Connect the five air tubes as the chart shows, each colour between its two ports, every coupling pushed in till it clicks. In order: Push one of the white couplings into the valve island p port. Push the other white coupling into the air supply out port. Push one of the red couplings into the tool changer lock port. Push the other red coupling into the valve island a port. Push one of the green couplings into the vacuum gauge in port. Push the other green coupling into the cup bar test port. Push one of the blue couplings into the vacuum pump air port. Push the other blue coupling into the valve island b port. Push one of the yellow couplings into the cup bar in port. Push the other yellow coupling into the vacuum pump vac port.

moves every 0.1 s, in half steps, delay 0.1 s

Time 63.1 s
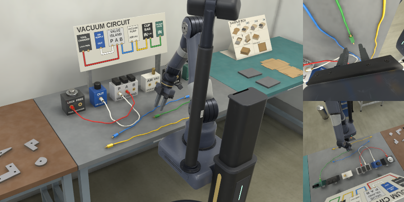C531 R518739624470593477561500421034e552613594

R500500500
hold
hold
hold
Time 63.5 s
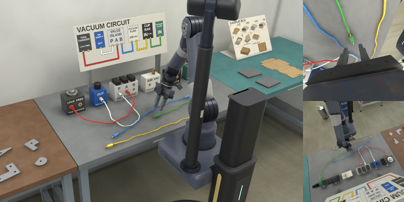C531 R518739624470593477561500421034e552613594

hold
hold
R502500502
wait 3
R500506500500500500489
R500518500
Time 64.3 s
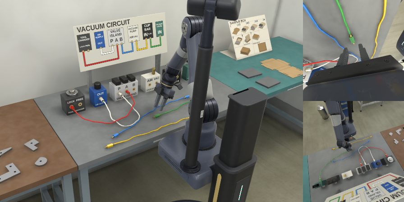C531 R518739624470593477561500421034e552613595

R500534500
R502546500
R500544500
R500536500
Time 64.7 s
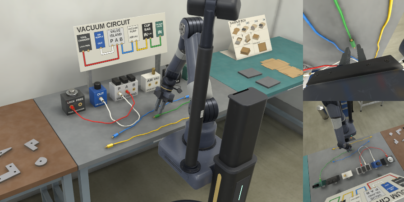C531 R518746625470593477561500421023e550617601

R500520500
R502510500
hold
hold
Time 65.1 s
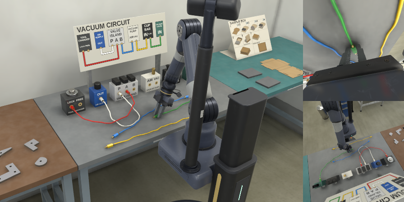C531 R518752625470593477561500421023e548620605

R500498498500498500477
hold
hold
hold
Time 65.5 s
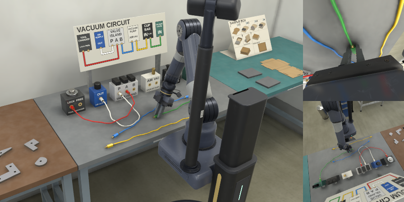C531 R518752624471593476562500422016e548620605

R502496500
R502484500
R502466500500504500500
R504438506500512500500
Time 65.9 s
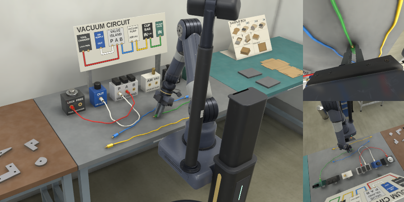C531 R518750625471593476562500422015e548619604

R507418514500518502500
R506428512500516500500
R504452508498512500500
R502478504
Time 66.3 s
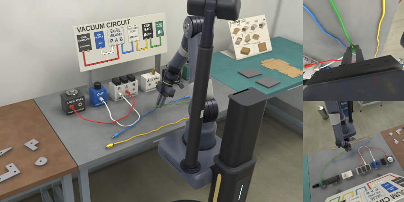C531 R519736627468593480553500415015e554612592

R500492502500502500500
hold
hold
R502500500
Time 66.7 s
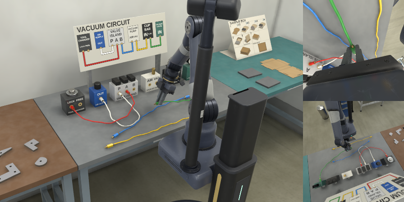C531 R519733628468593481551500414015e555611590

hold
hold
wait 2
R504500508500504500500
R511500520500510500500
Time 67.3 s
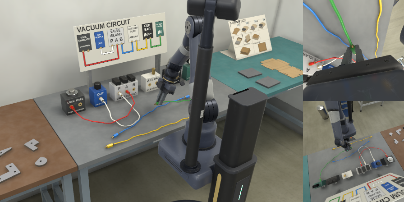C531 R519733628467593481551500414015e555611590

R522498543500524500500
R533496567500536500500
R544496586500546500500
R550496600500554500500
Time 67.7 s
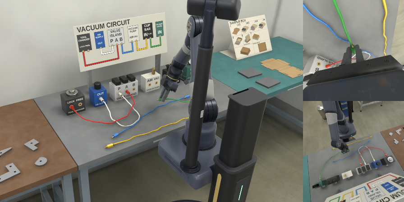C531 R524732639464592487532499405015e557612593

R554498606502558500500
R554496608502558500500
R554496606500558500500
R554496604500558498500
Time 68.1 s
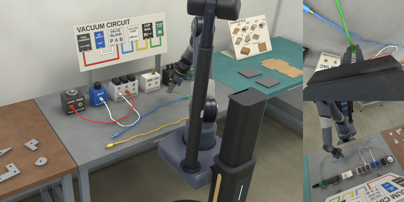C531 R536732663462592504488500401015e562615601

R554496604502556498500
R556496604502556500500
R554500602500556500500
R548504596500552500500
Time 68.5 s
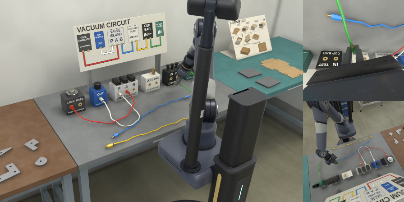C531 R548731685467592519448499415015e566620609

R538514589502546498500
R527522575502538498500
R517528563500530500500
R510528550500522500500
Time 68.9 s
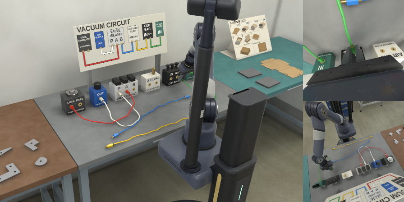C531 R556735704476593529423500436015e568627618

R505522534502516500500
R501512518502510500500
R500506508
hold
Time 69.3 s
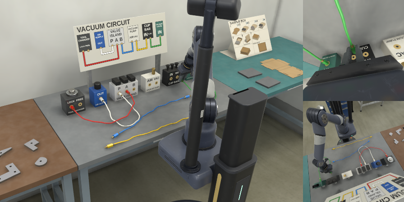C531 R557740711479592532417500445015e568633624

hold
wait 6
R500500506
R503502514
R503506524498500498500
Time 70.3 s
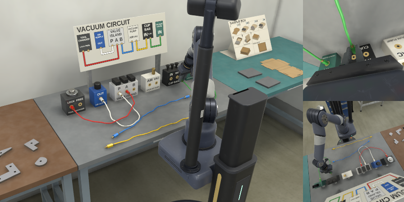C531 R557740712479592532417500445015e568634625

R501506528
R495504526
R491500520
R489498516
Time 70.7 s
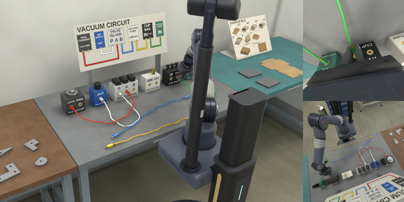C531 R557742718479593531417500445015e567639629

R489498516
R487498517
R487498519
R487498517
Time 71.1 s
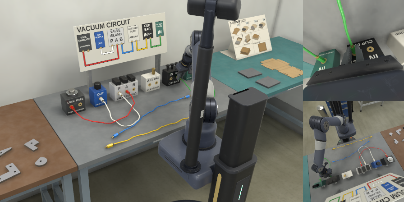C531 R555742721480593530417500445015e566641631

R489498516
R491498514
hold
hold
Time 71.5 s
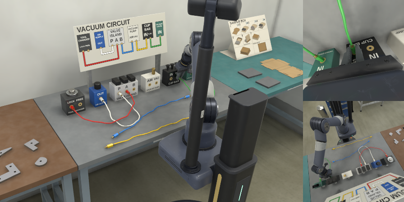C531 R554742722480594529417499445015e566643632

R494498506
R498498500504500502515
R498498500504500502512
R498498500
hold
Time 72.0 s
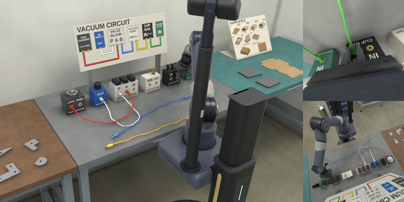C531 R554742722480593531417500445023e566642631

R502496496
R504488494
R508478488
R515460473500510500500
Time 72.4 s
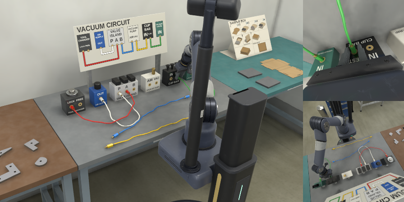C531 R554741722479593531417500445027e566641631

R518446461500522500507
R518452455498538500500
R516468457498552500500
R512484459498558498500
